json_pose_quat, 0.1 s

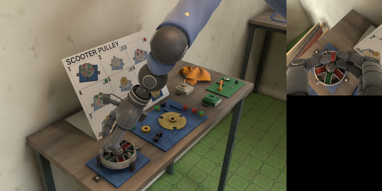R 681 188 82, 43 25 -86, 57 -82 5, 15, tips 0 -20 159, 15 17 160, -15 17 160. Base. Camera 194 655 642, 52 -68 -51, -79 -61 1
{"arm": {"position": [0.681, 0.188, 0.082], "rotation": [0.057, -0.919, -0.296, -0.254], "gripper": 0.015, "thumb": [0.000, -0.020, 0.159], "index": [0.015, 0.017, 0.160], "middle": [-0.015, 0.017, 0.160]}, "base": [0.000, 0.000, 0.000]}

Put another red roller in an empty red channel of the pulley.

{"arm": {"position": [0.678, 0.161, 0.097], "rotation": [0.067, -0.940, -0.237, -0.234], "gripper": 0.016, "thumb": [0.000, -0.021, 0.158], "index": [0.015, 0.019, 0.160], "middle": [-0.015, 0.019, 0.159]}}
